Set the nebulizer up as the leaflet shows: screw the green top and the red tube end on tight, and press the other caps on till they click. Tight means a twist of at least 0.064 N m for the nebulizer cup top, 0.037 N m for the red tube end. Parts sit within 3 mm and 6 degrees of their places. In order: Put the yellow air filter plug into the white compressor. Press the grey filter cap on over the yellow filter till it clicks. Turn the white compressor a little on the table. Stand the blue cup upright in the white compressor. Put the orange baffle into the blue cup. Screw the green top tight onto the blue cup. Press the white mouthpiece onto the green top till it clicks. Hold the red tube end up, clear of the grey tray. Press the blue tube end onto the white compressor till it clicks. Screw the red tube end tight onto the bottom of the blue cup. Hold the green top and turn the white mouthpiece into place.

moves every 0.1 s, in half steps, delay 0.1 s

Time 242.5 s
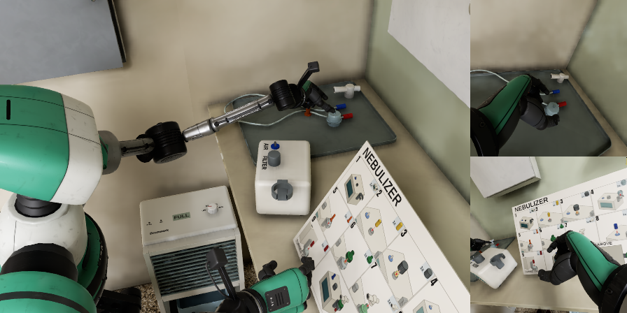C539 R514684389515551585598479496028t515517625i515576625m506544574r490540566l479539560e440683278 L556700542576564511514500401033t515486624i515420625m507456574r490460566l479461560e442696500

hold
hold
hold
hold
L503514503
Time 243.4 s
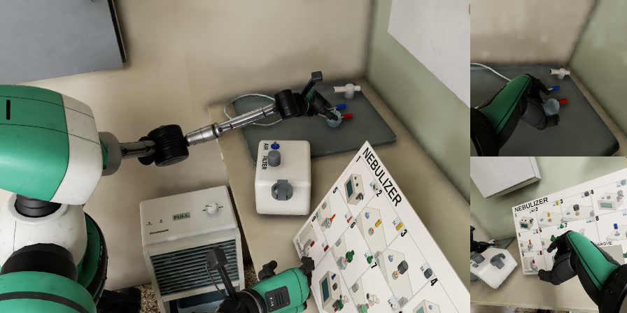C539 R514684389515551585598479496028t515517625i515576625m506544574r490540566l479539560e440683278 L558707543576564511515500401033t515486624i515420625m507456574r490460566l479461560e444697498

L508522501
L504514499
hold
hold
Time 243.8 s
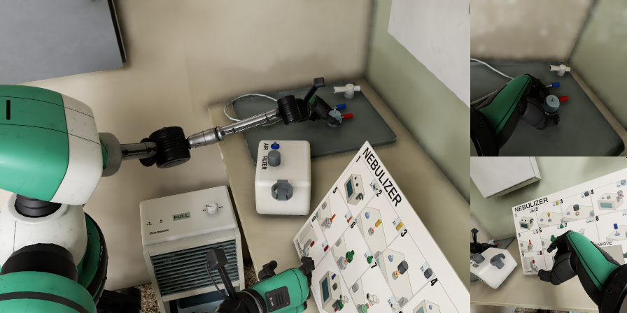C539 R514684389515551585598479496028t515517625i515576625m506544574r490540566l479539560e440683278 L560711544576564511515500401033t515486624i515420625m507456574r490460566l479461560e445697497

L500498500t500497500i500503500
Lt500495500i500505500
Lt500495500
Lt500496500i500505500
Lt500497500i500504500
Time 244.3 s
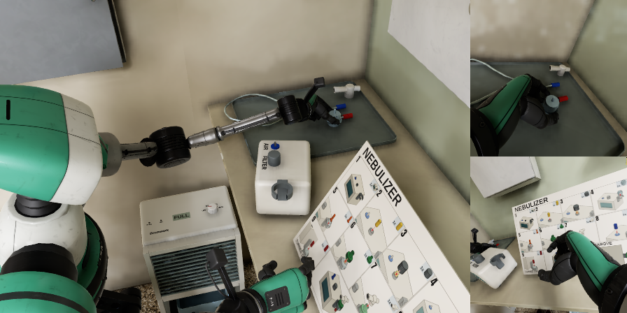C539 R514684389515551585598479496028t515517625i515576625m506544574r490540566l479539560e440683278 L560711544576564511515500401026t515482624i515424625m507456574r490460566l479461560e445697496

Lt500497500i500504500
Lt500497500i500504500
Lt500497500
Lt500497500i500504500
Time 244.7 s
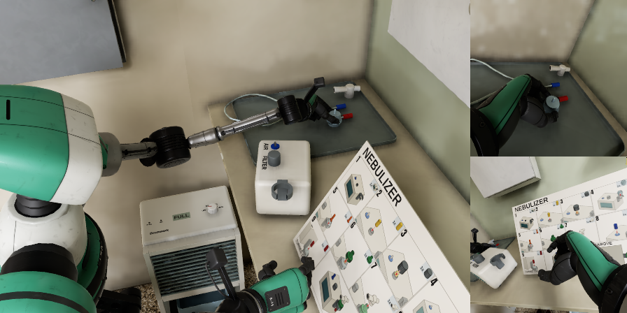C539 R514684389515551585598479496028t515517625i515576625m506544574r490540566l479539560e440683278 L560711544576564511515500401021t515478624i515429625m507456574r490460566l479461560e445697496

Lt500496500i500499500
Lt500497500i500503500
Lt500491498i501509498m500500498r500499498l500500498
Lt501486497i502517496m500500497r500500497l501500497
Lt501485496m500500497r500500497
Lt501484496i502517496m500500497r500500497l501499497
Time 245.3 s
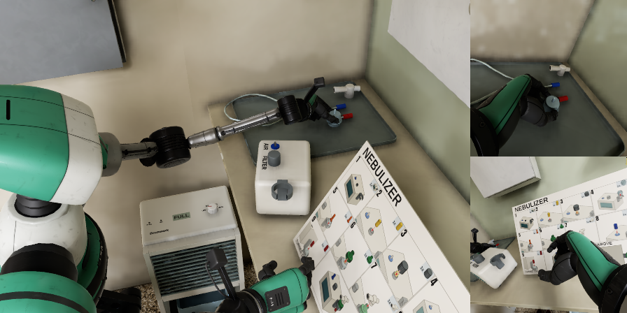C539 R514684389515551585598479496028t515517625i515576625m506544574r490540566l479539560e440683278 L560711544576564511515500401017t515476624i515431625m507456572r490460564l479461558e445697496

Lt501483496m500500497r500500497
Lm500500497r500500497l500500498
Lm500500497r500500497l500500498
hold
